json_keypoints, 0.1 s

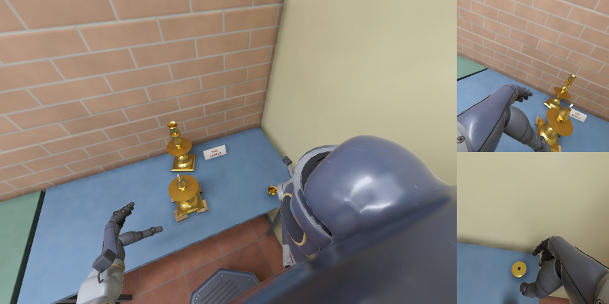R 221 -506 82, 41 -21 -89, -46 -89 0, 41, tips 15 8 124, 15 85 125, 7 44 74, -10 40 66, -22 40 60. L 386 34 241, 31 -78 -55, -94 -33 -6, 96, tips 15 12 123, 21 -106 124, 4 -106 125, -13 -107 122, -28 -104 102. Base. Camera 91 -47 761, 50 -39 -77, -61 -79 0
{"right": {"points": [172.1, -480.7, 188.5, 235.2, -479.1, 81.9, 207.0, -533.4, 82.0], "thumb": [14.6, 8.1, 124.3], "index": [14.8, 85.0, 125.5], "middle": [6.5, 43.7, 74.2], "ring": [-9.9, 39.9, 66.0], "little": [-21.5, 39.5, 59.6]}, "left": {"points": [349.2, 126.9, 307.5, 331.4, 14.6, 237.9, 440.7, 53.0, 244.7], "thumb": [15.0, 12.0, 123.1], "index": [21.1, -105.6, 124.2], "middle": [4.0, -106.2, 125.3], "ring": [-12.6, -106.9, 121.5], "little": [-28.2, -104.4, 102.2]}, "base": [0.0, 0.0, 0.000]}

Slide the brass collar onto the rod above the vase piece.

{"right": {"points": [174.4, -489.9, 172.1, 237.5, -490.9, 65.5, 206.8, -544.0, 65.5], "thumb": [14.7, 8.8, 124.2], "index": [14.8, 85.5, 125.4], "middle": [6.5, 43.7, 74.3], "ring": [-9.9, 39.8, 66.3], "little": [-21.3, 39.5, 59.7]}, "left": {"points": [349.4, 126.9, 307.4, 331.7, 14.6, 237.8, 440.9, 52.9, 244.7]}, "base": [0.1, 0.0, 0.000]}
